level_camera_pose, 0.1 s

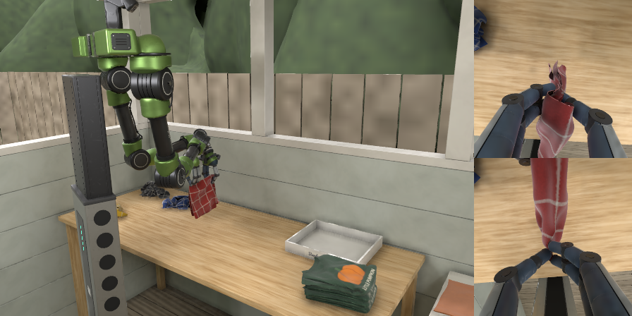R -235 595 1856, 0 100 0, 78 0 -62, 0, tips 0 -11 145, 12 2 146, -12 2 146. L -151 621 1962, 0 100 -1, 79 0 -62, 0, tips 0 11 144, 12 -5 146, -12 -4 146. Base. Camera 1659, -1 25 97, 100 2 0
R441649714500600500578500438000t500500500i500500500m500500500 L462655741500600499579500438000t500500500i500500500m500500500 B500500500

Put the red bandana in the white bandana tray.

R448639725500600500580500439000t500508497i500495497m500493497 L468646752500600499580500440000t500493497i500506497m500506497
